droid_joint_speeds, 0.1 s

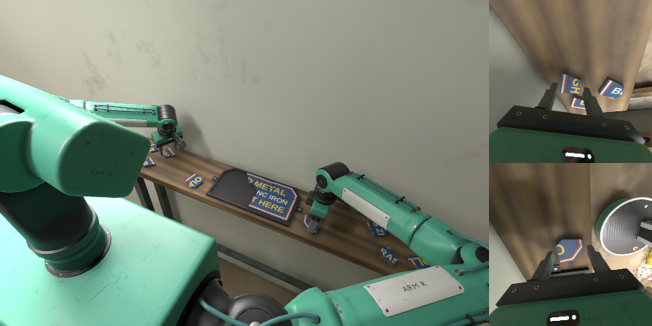R joints 88 53 -102 107 87 -74 -37, 555 -260 37, 0 8 -100, -100 -2 0, 66. L joints 90 52 -107 95 69 -80 110, 641 391 39, 16 31 -94, -88 47 0, 51. Torso joints 636. Base. Camera -25 -283 780, 67 32 -68, 43 -90 0

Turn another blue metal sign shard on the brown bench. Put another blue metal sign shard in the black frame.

[-0.05, -0.02, -0.01, -0.03, -0.04, 0.04, 0.00, 0.40, -0.05, -0.01, 0.00, -0.02, -0.03, 0.04, 0.01, 0.53, 0.000, 0.000, 0.000, 0.00]
